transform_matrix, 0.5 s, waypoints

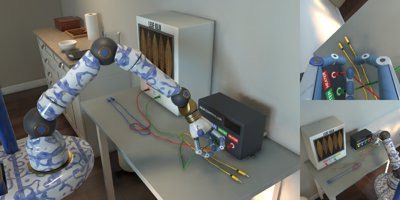R 615 -298 76, 27 -54 -80, -38 70 -60, 22, tips 0 -19 133, 17 9 133, -17 9 133. Base. Camera -9 -946 758, 42 78 -46, 87 -50 -5
matrix: -0.882 -0.384 0.274 0.615 -0.471 0.700 -0.537 -0.298 0.014 -0.602 -0.798 0.076; gripper: 0.022; thumb: 0.000 -0.019 0.133; index: 0.017 0.009 0.133; middle: -0.017 0.009 0.133
base: 0.000 0.000 0.000

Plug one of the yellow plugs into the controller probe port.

matrix: -0.931 -0.299 0.211 0.624 -0.366 0.738 -0.567 -0.350 0.013 -0.605 -0.796 0.047
